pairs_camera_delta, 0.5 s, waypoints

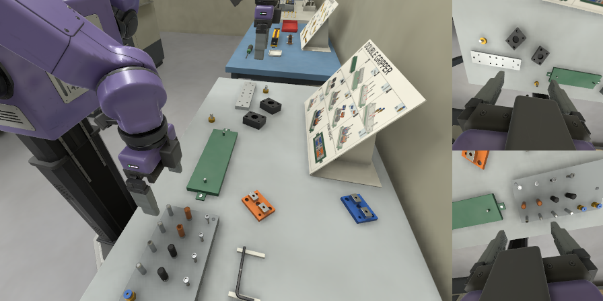R -122 70 411, 0 73 68, -24 66 -71, 94. L 113 -326 677, 0 73 68, -24 66 -71, 94. Base. Camera 471, 0 -73 -68

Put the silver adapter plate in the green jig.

R: position x=+2 y=-1 z=+1 rotation rx=-0.1 ry=+0.0 rz=+0.0 | L: position x=+0 y=-2 z=+2 rotation rx=-0.1 ry=+0.0 rz=+0.0 | base forward=+0 left=+0 turn_left=-1.7
